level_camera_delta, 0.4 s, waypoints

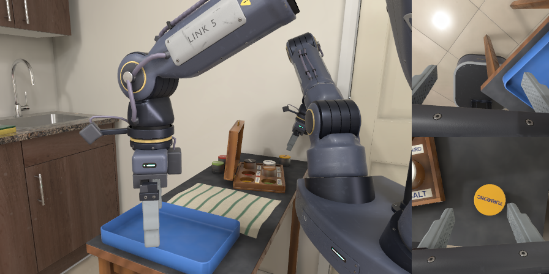R 378 313 1259, -35 93 10, 30 0 95, 68. L -82 229 431, 0 100 0, -12 0 99, 110. Base. Camera 411, 0 21 98, 100 -1 0

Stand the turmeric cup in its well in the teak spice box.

R508507511500510501500 L500500500500500500500 B500500500
